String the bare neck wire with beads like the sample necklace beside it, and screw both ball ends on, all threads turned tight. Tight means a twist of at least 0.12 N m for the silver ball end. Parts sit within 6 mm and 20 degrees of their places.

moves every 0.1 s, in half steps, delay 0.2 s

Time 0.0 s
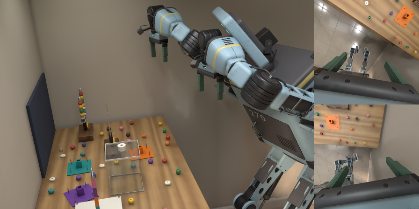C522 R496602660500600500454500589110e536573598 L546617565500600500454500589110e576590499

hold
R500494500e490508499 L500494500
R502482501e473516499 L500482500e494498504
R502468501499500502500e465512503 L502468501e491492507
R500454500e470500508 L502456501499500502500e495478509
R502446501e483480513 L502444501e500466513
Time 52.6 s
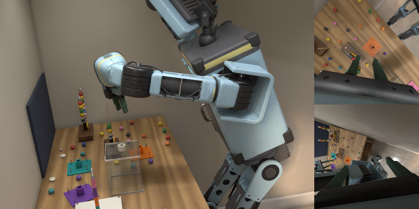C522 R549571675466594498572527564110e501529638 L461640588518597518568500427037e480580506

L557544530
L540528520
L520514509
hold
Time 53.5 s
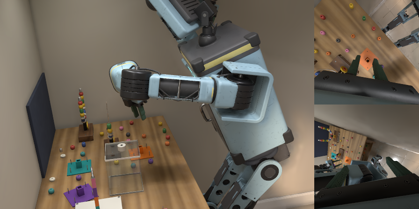C522 R549571675466594498572527564110e502529639 L475650595519597518567500426037e479583511

B498501457
B498502446
B497502438
B496502431
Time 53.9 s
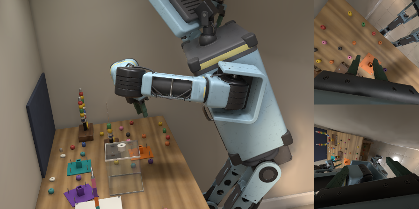C522 R562571676466594502580527554110e511529646 L478650606521597515558500418037e472583522

B496502427
B496503425
B497503426
B497502429
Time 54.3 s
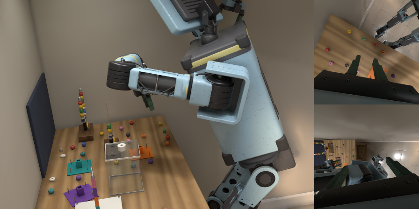C522 R585571674467594510589528535110e528529656 L488650624524597510538500408037e463583543

B497502434
B497502441
B497502450
B498501461
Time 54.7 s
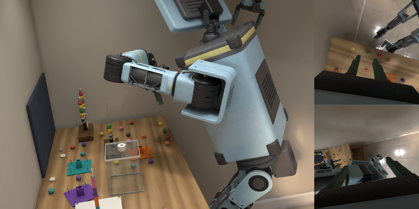C522 R605571668470594516595528516110e546529662 L500650639525597505518500402037e459583564

B499501473
B499500486
hold
hold
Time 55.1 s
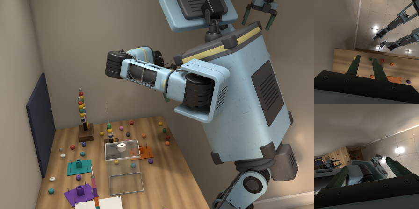C522 R614571664472594519596527508110e554529663 L506650644526597503510500400037e459583574

hold
hold
hold
hold
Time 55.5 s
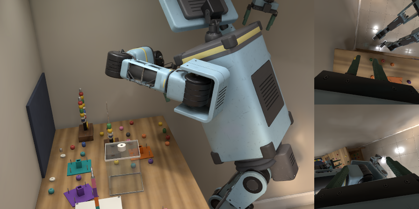C522 R614571664472594519596527508110e554529663 L506650644526597503510500400037e459583574

L490516509500494500500
L481536519500486500500
L474566525500480500500
L474588527500476500500
L474600527500476500500
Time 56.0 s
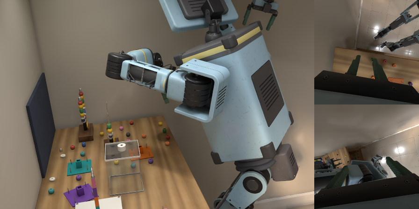C522 R614571664472594519596527508110e554529663 L503655647526597505517500401037e459587575

L472596526500478500500
L475576523499482502500
L481550517499486502500
L490524509
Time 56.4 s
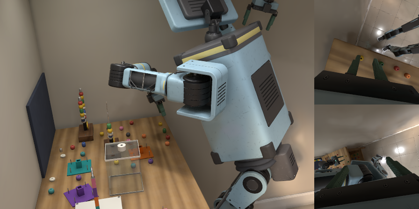C522 R614571664472594519596527508110e554529663 L497676653525597508533499406037e461599579

L497506503502498501500
hold
hold
L502516501
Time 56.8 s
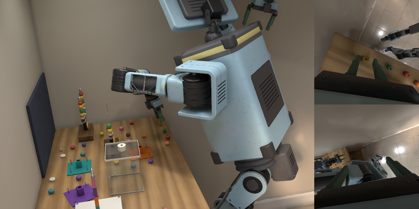C522 R614571664472594519596527508110e554529663 L496681655524597510538500407037e461601579

L504530501
L502534501
L500528500
L501518498
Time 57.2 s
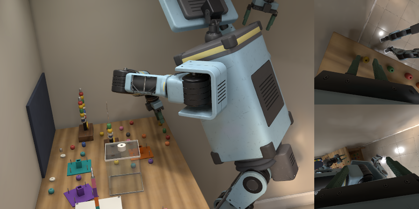C522 R614571664472594519596527508110e554529663 L496685655524597510538500407037e462604580

hold
hold
L500498500500500500463
hold
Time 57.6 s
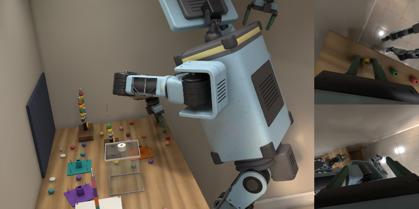C522 R614571664472594519596527508110e554529663 L496688655524597510538500407037e462606580

hold
hold
L498498499500498500500
L491480489500494500500
